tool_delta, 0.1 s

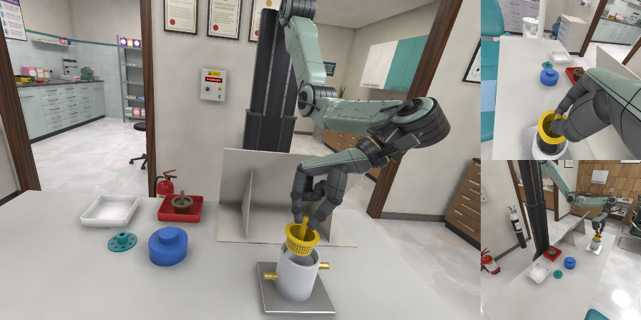R 159 253 380, -21 94 -28, -82 -1 58, 0, tips 20 42 149, 22 67 150, 8 54 75, -13 52 67. Base. Camera 445, 4 35 93, 99 -10 0

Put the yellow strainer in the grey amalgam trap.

R494493503501499500500t503512497i502488496m500500500r500499501 B500500500
